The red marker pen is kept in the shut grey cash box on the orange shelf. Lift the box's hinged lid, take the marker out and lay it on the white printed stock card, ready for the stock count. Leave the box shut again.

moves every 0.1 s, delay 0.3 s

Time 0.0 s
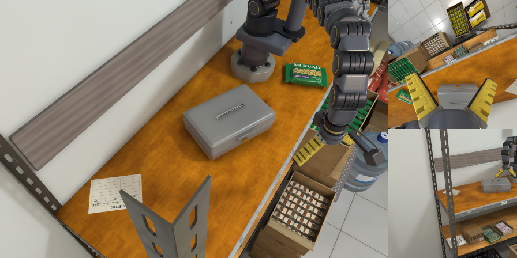C552 R567640345507600497408506461088e567585393

hold
R499500501500490502500
R498501502501475506500
R497502503502466509500
R497504504503463509500
R497503504504463508500
R497503504505463508500
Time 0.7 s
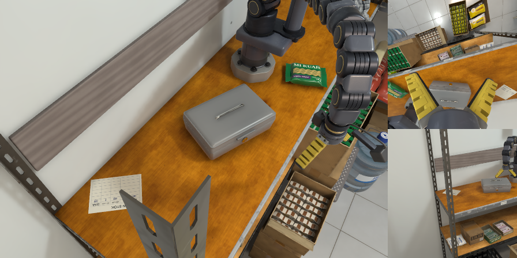C552 R566640345502600499420501440088e568584393

R496503504506463508500
R496504504508463508500
R497505504510464507500
R497506504510464507500
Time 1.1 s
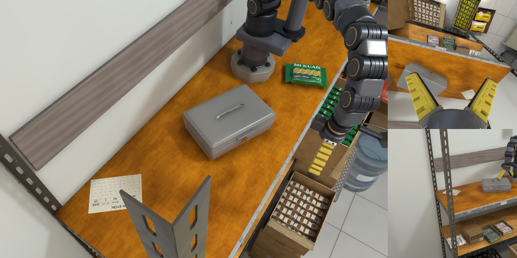C552 R565641347486599503471499404088e570581392

R497506504511464507500
R497506503512465507500
R496507504514465506500
R496507504515465506500
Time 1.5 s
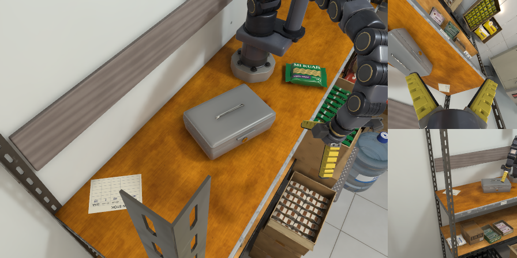C552 R563644349474596506518511402088e572581391

R497508505516466506500
R497508505517466506500
R496509505518467505500
R496510505519468505500
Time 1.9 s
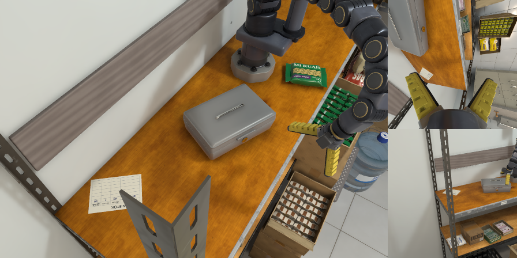C552 R562647351459591509566536434088e576585390

R495511505520468505500
R495512505521468505500
R495513505522468505500
R495513505522469505500
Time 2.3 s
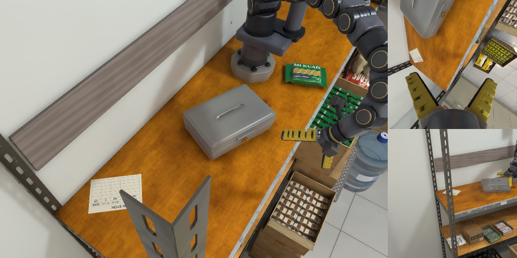C552 R560651352449585510582552477088e578588390

R496514506523470504500
R495515507523470504500
R494516507523470504500
R494518507524470504500
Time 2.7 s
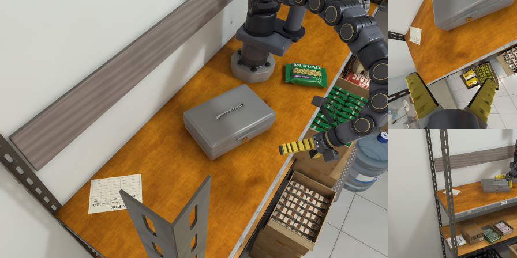C552 R558657355437577510573555541088e582595390

R493520508524470504500
R493523509524470504500
R492526510522470504500
R490530513521469504500
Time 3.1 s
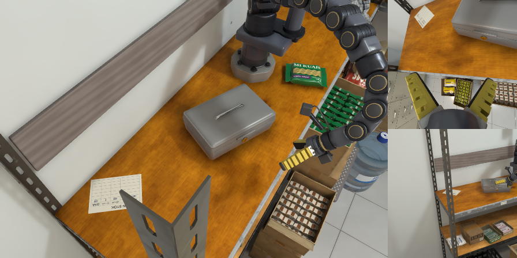C552 R555665358428569506541535584088e584600392

R488536515517469505500
R487541518511469505500
R487538519505476503500
R489529517501487501500
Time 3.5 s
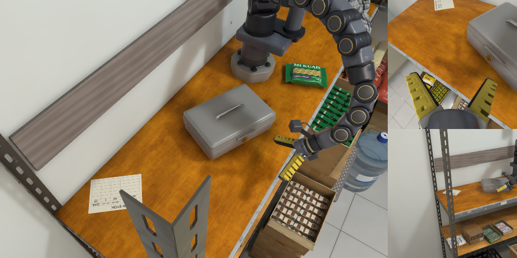C552 R551676362424565494501510599088e585605394

R494517510499495500500
R498507505499498499500
R500501501
hold
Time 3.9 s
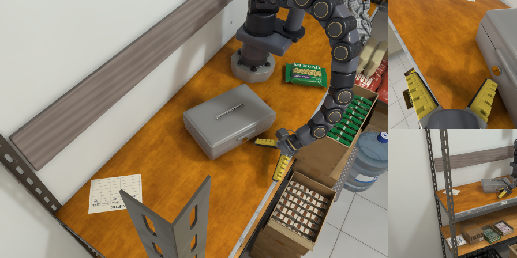C552 R546691370426562476471503596088e587616402

R500500499
hold
hold
R500501501
R497506504
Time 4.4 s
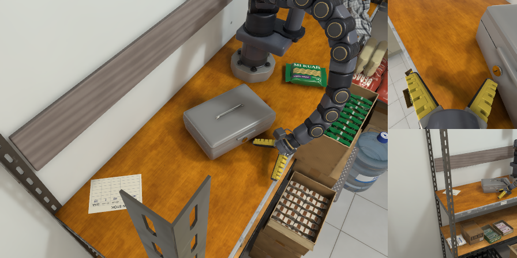C552 R546692370426563475471504596088e587616402

R495511507
R495511508
R496504507
R495477507500500498500e505475504
R494448508501500496500
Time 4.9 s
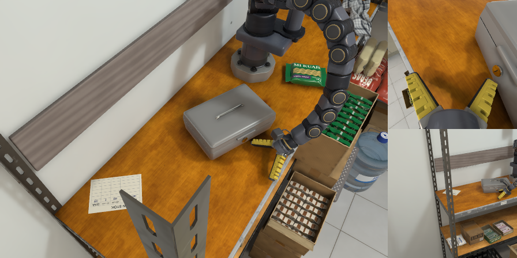C552 R545695372426563475471504596088e586619403

R497447507502500496500
R497471504
R499492501
R500499500500500500500
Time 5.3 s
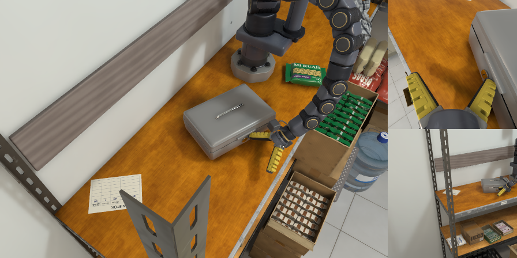C552 R543685375429565474470505595087e588608405

hold
hold
R496484506503501500500
R491468512505501499500
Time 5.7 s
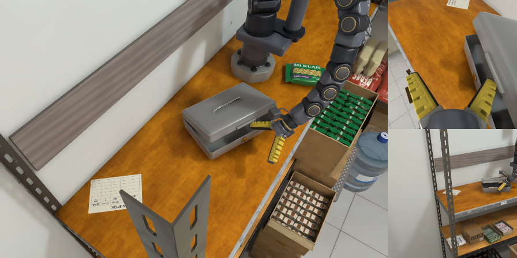C552 R542678376430566475471505596087e588601407

R487463517506501498500
R485466521507502498500
R483470525508502498500
R482475527508502498500
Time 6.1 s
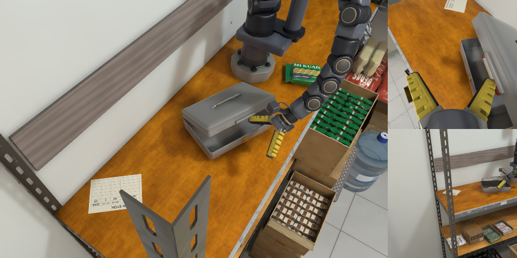C552 R541671378430568478472502596087e586594409

R481479530508502498500
R480483531508502498500
R478487533509503498500
R478491534509503497500
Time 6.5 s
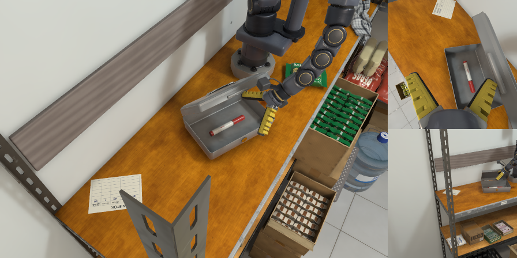C552 R534658389432572488474492596088e577578414

R479495533509503497500
R480498530508503498500
R488500518505502499500
hold
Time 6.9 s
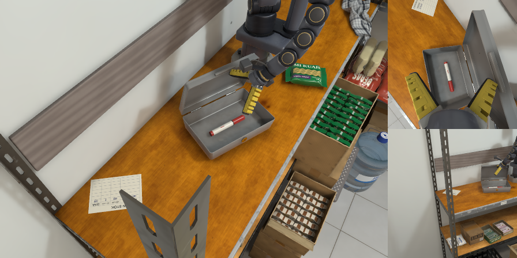C552 R525652403435576499477481595088e566569420

R500500500500500500500
hold
R500500500
hold
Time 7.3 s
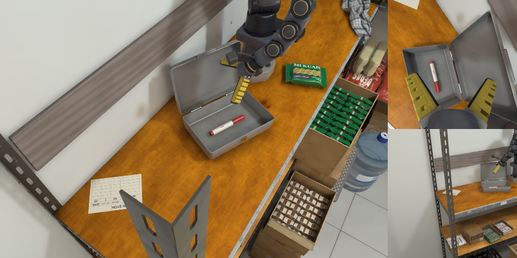C552 R519652411436577507479474594088e560568422

hold
R508508488499496501460
R515517477499491500460
R511527481498488497460
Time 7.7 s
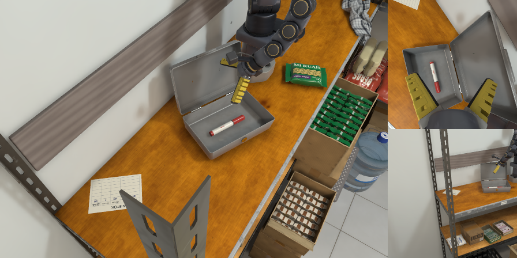C552 R519652411436577507479474594088e560568422

R504535492498487493472
R498537500499489489500
R496534503499491487500
R495531504499492486500
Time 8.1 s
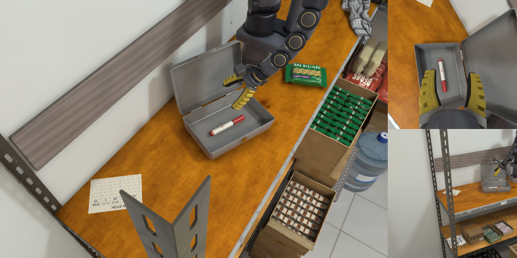C552 R523658405437577498469476592049e567574418

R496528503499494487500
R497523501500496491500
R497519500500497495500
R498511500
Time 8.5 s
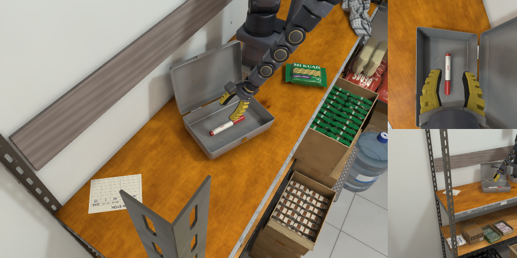C552 R522675405454588488450486586041e571592416

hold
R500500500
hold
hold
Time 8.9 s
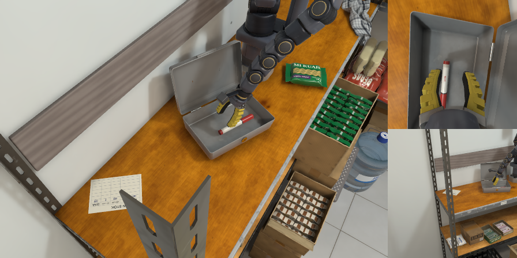C552 R521682405460591487446489584041e571599415

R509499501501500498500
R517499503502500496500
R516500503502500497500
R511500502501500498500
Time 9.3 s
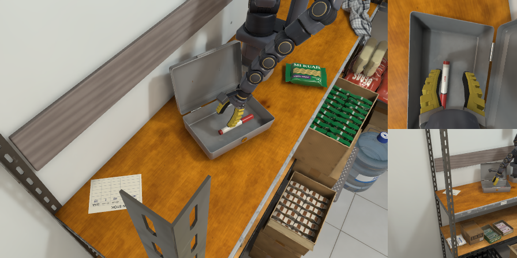C552 R521682406461591487447489584041e572598415

R507500501501500499500
R503500501
hold
hold
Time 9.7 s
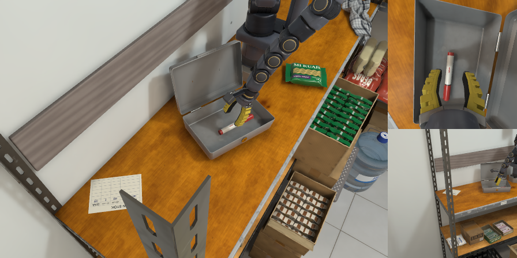C552 R527682406465593488446490584041e572595415

hold
R500511500500501499500
R499521500
R499522500
R499519500
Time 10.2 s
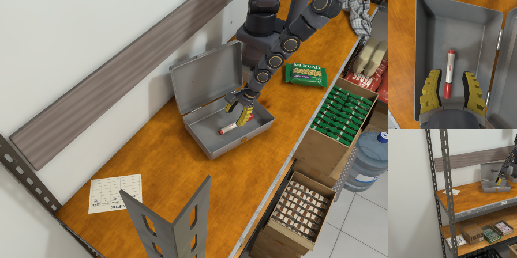C552 R528682407465593489446489583041e572595415

R499516499
R499512499
hold
R500502501
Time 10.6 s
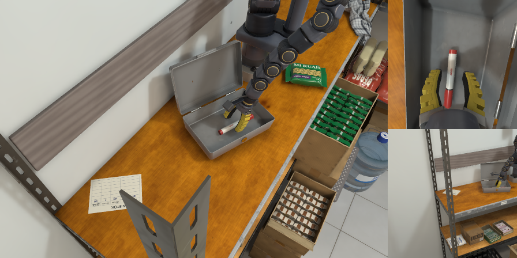C552 R527691407465593490447489584041e574605414

hold
hold
R500501501501500501460
R500501501501500501460
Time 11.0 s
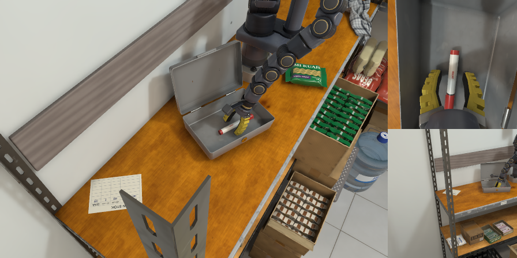C552 R527694406466593489447490584041e575609414

hold
hold
hold
hold
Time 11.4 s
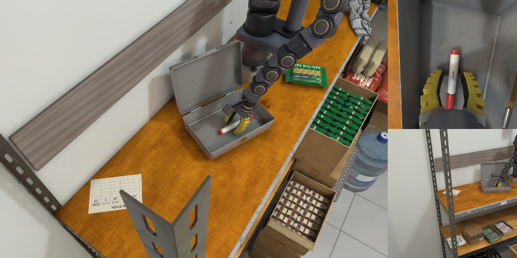C552 R527694406465593489447490584024e575609414

R499503500
hold
hold
R494487497
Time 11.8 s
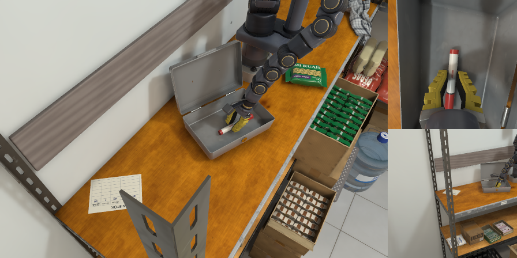C552 R527693406465593489447489584011e575608414

R488471492500501500500
R478466485498505503500
R469469479496510507500
R462474475495511510500
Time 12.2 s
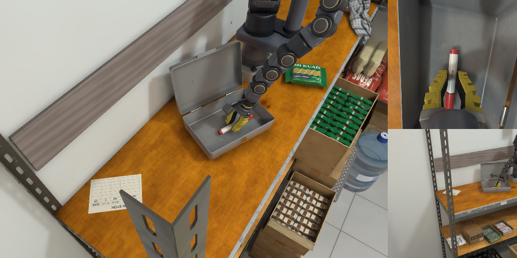C552 R526691406465593490447489584009e573606413

R459479472494509512500
R458485472495507512500
R458489471495505510500
R458492471496503509500
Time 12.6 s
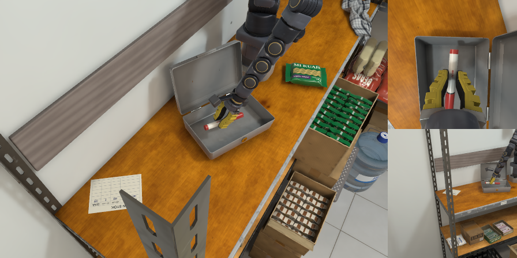C552 R511677396454588490460489591009e552588408

R457494470497501509500
R458497469497499507500
R458498469497498506500
R458500468497495506500
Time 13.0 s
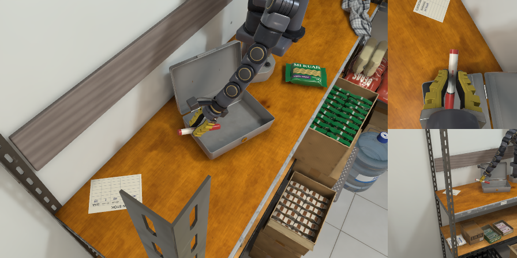C552 R495672385442581489468490594009e542588404

R458502469498493505500
R459503468498491504500
R460505467498489503500
R461507467497486502500
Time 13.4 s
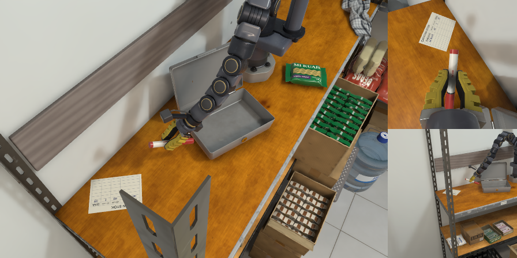C552 R473671371434573484466490593009e522595399

R462510468498484502500
R466512472499483501500
R472513477499484500500
R480512482499490500500
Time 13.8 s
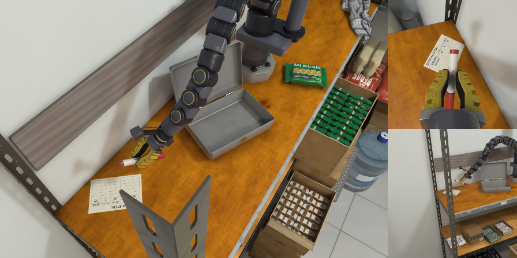C552 R457672359434570473454490588009e509601399

R487511486
R496508491
hold
R501500498500499500500
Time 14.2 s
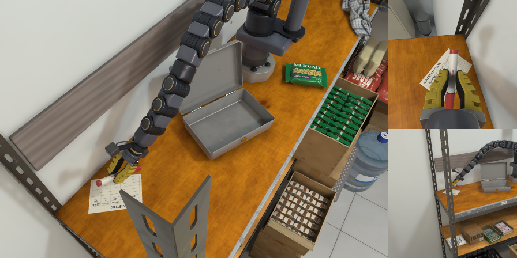C552 R443676351439569461439490578009e496611400

hold
hold
hold
R498510501
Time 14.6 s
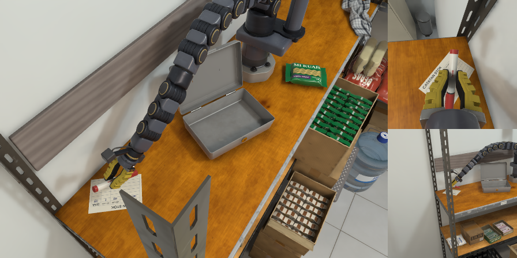C552 R441678348440569460437490577009e495615399

R495520501
R493524499
R494522496
R496515495
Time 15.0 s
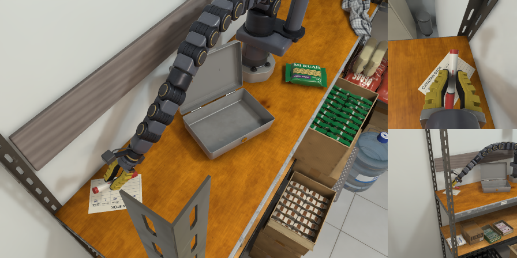C552 R441681348440569460437490577009e495616399

R498513498
R498509497
R498510499
R499507500
